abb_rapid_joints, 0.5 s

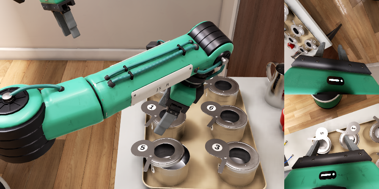R joints 93 73 -88 62 105 -112 45, 516 -656 127, -25 31 -92, 79 61 0, 86. L joints 88 -16 -69 72 74 -91 81, 526 -295 196, 14 -31 -94, 9 95 -30, 44. Torso joints 521. Camera 74 -1050 663, 54 56 -63, 72 -69 0
T_ROB_R: MoveAbsJ [93.5,73.1,-88.0,62.1,104.5,-112.3,45.1], vmax, fine, tool0;
T_ROB_R: g_MoveTo 86.1;
T_ROB_L: MoveAbsJ [87.7,-16.3,-68.9,71.8,73.7,-91.0,81.0], vmax, fine, tool0;
T_ROB_L: g_MoveTo 44.0;
Set_torso [520.9];

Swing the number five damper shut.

T_ROB_R: MoveAbsJ [94.7,81.2,-87.6,79.6,88.9,-104.7,32.6], vmax, fine, tool0;
T_ROB_R: g_MoveTo 98.0;
